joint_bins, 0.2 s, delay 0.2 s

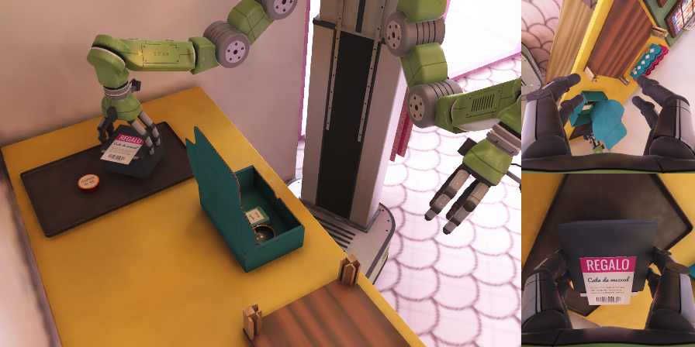R joints 24 -5 49 65 125 142 -5, 475 -369 94, 0 1 -100, -27 96 1, 114, tips 18 -65 148, 18 65 148, -18 65 148, -18 -65 148. L joints 49 -8 48 93 115 -163 -130, 450 395 252, 52 -29 -81, 85 8 52, 80, tips 18 48 147, 18 -47 147, -18 -47 147, -18 47 147. Torso joints 695. Base. Camera 1124 437 922, -61 -39 -69, -53 85 0

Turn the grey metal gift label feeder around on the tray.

128 123 134 126 130 126 100 200 128 128 128 128 128 128 128 128 128 128 128 128 128 128 128 128 128 128 128 161 128 128 128 128 128 128 128 128 128 128 128 128 128 128 128 128
